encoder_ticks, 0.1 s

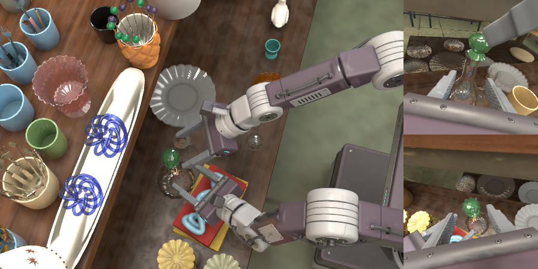R joints -27 46 71 0 20 0, 636 109 282, 60 31 -74, 46 -89 0, 67. L joints 10 54 108 -43 -50 13, 626 150 183, 81 -39 -44, -43 -90 0, 62. Torso joints 340. Camera 441 461 1446, 14 -32 -94, -96 -28 -4
1738,2576,2851,2043,2279,2050,67,2165,2661,3280,1555,1477,2200,62,340

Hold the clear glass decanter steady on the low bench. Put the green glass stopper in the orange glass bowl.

1738,2657,2757,2041,2286,2051,62,2137,2719,3178,1562,1515,2230,57,340
